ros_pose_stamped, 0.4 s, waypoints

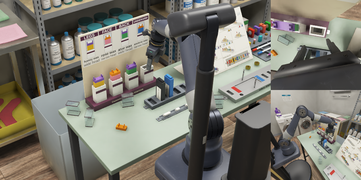R 607 -158 154, 16 7 -99, 43 -90 0, 71. Base. Camera -764 875 1245, 67 -45 -59, -57 -82 -2
pose: {position: {x: 0.6069, y: -0.1581, z: 0.1536}, orientation: {x: -0.972, y: -0.218, z: -0.084, w: 0.019}}
gripper: {position: 0.0715}
base: {forward: 0.0000, left: 0.0000, turn_left: 0.000}

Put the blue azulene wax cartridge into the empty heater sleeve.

pose: {position: {x: 0.5586, y: -0.1665, z: 0.1691}, orientation: {x: -0.900, y: -0.426, z: -0.079, w: 0.037}}
